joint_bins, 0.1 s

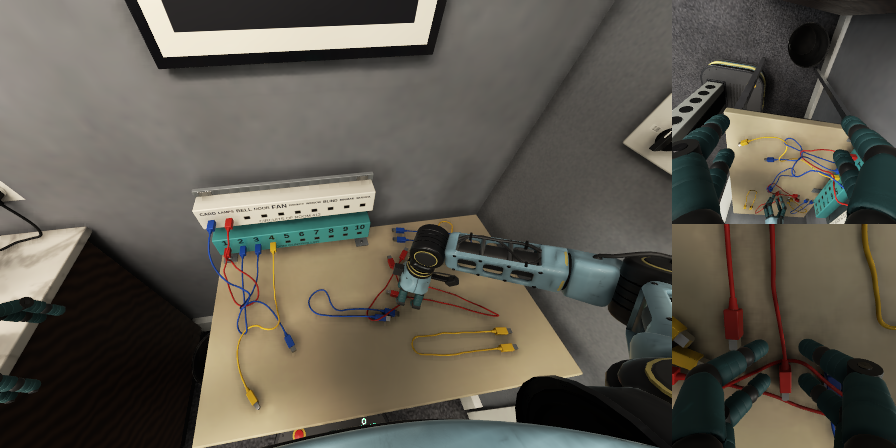R joints 45 61 -78 111 59 -73 -101, 377 -248 809, -1 -1 -100, -90 43 0, 26, tips 18 -21 131, 19 21 131, -19 22 131, -19 -21 131. L joints 95 114 -95 119 103 -86 -165, 304 439 1021, 5 -26 -96, 99 16 1, 101, tips 18 60 132, 19 -57 132, -19 -58 132, -19 58 132. Torso joints 753. Base. Camera 128 -12 1448, 63 -11 -77, -17 -99 0

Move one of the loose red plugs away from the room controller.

127 127 128 127 127 129 128 62 128 128 128 128 128 128 128 128 128 128 128 128 128 128 128 128 128 128 128 255 128 128 128 128 128 128 128 128 128 128 128 128 128 128 128 128
